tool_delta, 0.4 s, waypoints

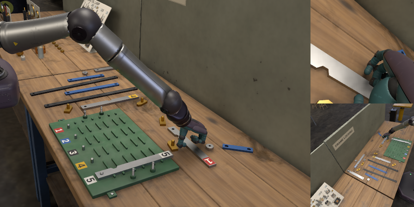R 162 697 1053, 0 100 0, 88 0 48, 25, tips 17 19 107, 17 75 108, 6 44 75, -10 40 66, -22 39 60. Base. Camera 702, 2 45 89, 100 -5 0

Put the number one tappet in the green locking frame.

R500501509500500500492t500504499i500495499m500500500r500500500l500500500 B500500500
